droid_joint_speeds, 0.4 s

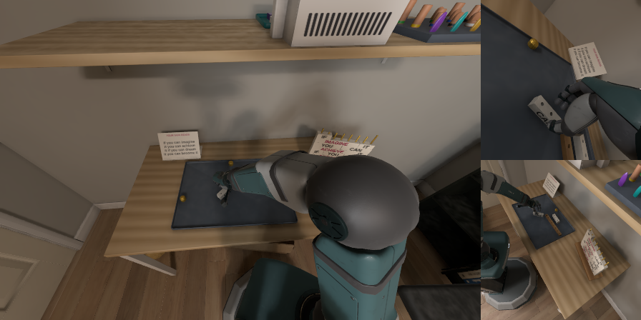R joints -58 20 122 -1 -21, 333 437 810, 22 -6 -97, 26 96 0, 34, tips 15 22 124, 24 71 125, 7 72 125. Torso joints 487. Base. Head 26 49. Camera 10 207 1437, 60 28 -75, 43 -90 0

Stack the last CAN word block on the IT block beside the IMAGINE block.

[0.00, 0.11, 0.03, -0.17, -0.03, 0.64, 0.000, 0.000, 0.000, 0.000, 0.000, 0.000, 0.000, 0.000, 0.000, 0.000, 0.000, 0.000, 0.000, 0.00, 0.00]
